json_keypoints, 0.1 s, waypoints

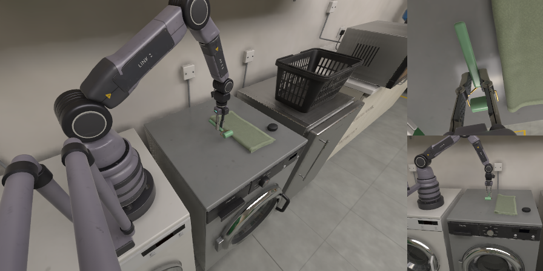R 456 52 75, -1 0 -100, 100 0 -1, 13. Camera 28 -431 575, 43 62 -66, 82 -57 0
{"arm": {"points": [456.6, 52.0, 195.2, 439.4, 52.0, 75.3, 472.5, 52.0, 75.2]}}

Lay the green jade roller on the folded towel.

{"arm": {"points": [548.6, 79.4, 192.0, 538.3, 79.4, 72.0, 558.3, 79.5, 71.9]}}
